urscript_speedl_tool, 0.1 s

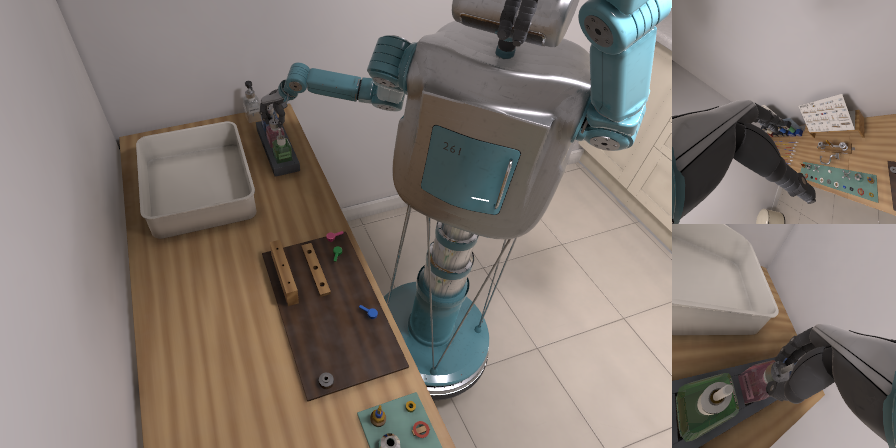R -209 1010 1360, 0 100 0, -83 0 55, 31, tips 16 24 124, 24 70 125, 6 70 125. L 214 266 556, -9 98 -16, 46 19 87, 96, tips 15 12 123, 21 -106 124, 4 -106 125. Base. Camera 1133, 0 75 66, 100 0 0

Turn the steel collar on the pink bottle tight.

speedl(in_tool([0.000, 0.000, 0.000, 0.00, 0.00, 0.00]), a=5) # right
rq_move(216) # right
set_thumb([-0.004, 0.026, -0.005]) # right
set_index([0.000, 0.000, 0.000]) # right
set_middle([0.000, 0.000, 0.000]) # right
speedl(in_tool([0.000, 0.000, 0.000, 0.00, 0.00, 0.00]), a=5) # left
rq_move(0) # left
set_thumb([0.000, 0.000, 0.000]) # left
set_index([0.000, 0.000, 0.000]) # left
set_middle([0.000, 0.000, 0.000]) # left
set_base([0.000, 0.000, 0.00])
